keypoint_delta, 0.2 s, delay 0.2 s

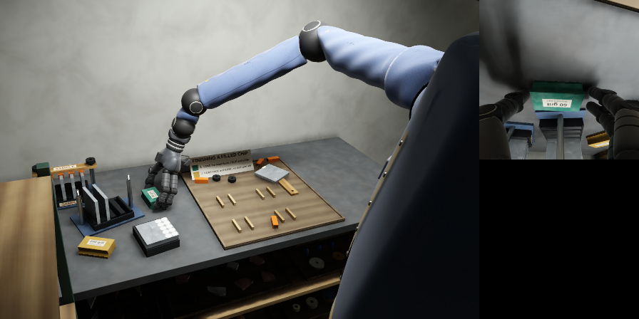R -252 776 1191, -36 91 -23, 52 -1 -86, 106, tips 0 -65 177, 15 62 178, -15 63 178. Camera 1654, 3 46 89, 100 -5 0

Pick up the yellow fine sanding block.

R512453506499499501499501501t500500500i500501501m500500500
